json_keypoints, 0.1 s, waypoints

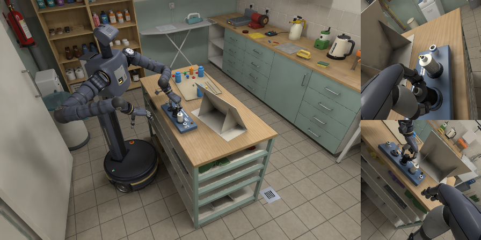R 432 -363 1093, 0 0 -100, 56 83 0, 96, tips 15 -12 123, 21 106 124, 4 106 125, -13 107 122, -28 104 102. L 517 3 935, 0 -3 -100, -96 26 -1, 33, tips 15 -20 124, 24 -68 125, 6 -69 126, -10 -43 56, -22 -42 51. Base. Camera 994 -1260 1930, -26 73 -63, 96 29 -5
{"right": {"points": [431.4, -363.0, 1213.2, 399.3, -410.8, 1093.0, 464.7, -315.0, 1093.4], "thumb": [15.0, -12.0, 123.1], "index": [21.1, 105.7, 124.2], "middle": [4.0, 106.2, 125.3], "ring": [-12.5, 106.7, 121.6], "little": [-28.1, 104.4, 102.2]}, "left": {"points": [516.9, 7.0, 1055.4, 491.7, 9.8, 935.1, 542.9, -4.1, 935.7], "thumb": [14.9, -20.4, 124.3], "index": [23.8, -68.2, 125.2], "middle": [5.9, -68.9, 125.8], "ring": [-10.2, -42.7, 56.1], "little": [-21.8, -41.7, 50.7]}, "base": [0.0, 0.0, 0.000]}

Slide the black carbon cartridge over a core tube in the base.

{"right": {"points": [431.6, -362.5, 1213.3, 399.4, -410.3, 1093.1, 464.8, -314.5, 1093.5], "thumb": [14.9, -11.9, 123.1]}, "left": {"points": [515.2, 6.4, 1055.3, 489.8, 10.3, 934.7, 544.7, -4.5, 936.0], "thumb": [14.9, -18.4, 124.3], "index": [23.8, -71.2, 125.2], "middle": [5.9, -71.9, 125.8], "ring": [-10.6, -42.2, 55.9], "little": [-21.4, -41.7, 50.6]}, "base": [-0.1, 0.0, 0.000]}
